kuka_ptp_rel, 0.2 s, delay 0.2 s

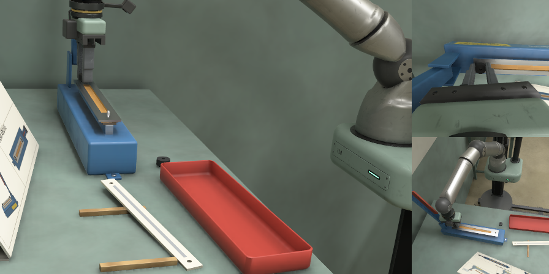R joints 15 50 1 56 -1 75 -22, 690 -165 103, -1 0 -100, -14 99 0, 23. Torso joints 444. Camera 915 1164 422, -34 -89 -31, -94 33 9

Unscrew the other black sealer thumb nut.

PTP_REL {A1 1.82, A2 0.11, A3 4.02, A4 0.17, A5 -3.32, A6 0.02, A7 -19.60}
GRIP(0.0)
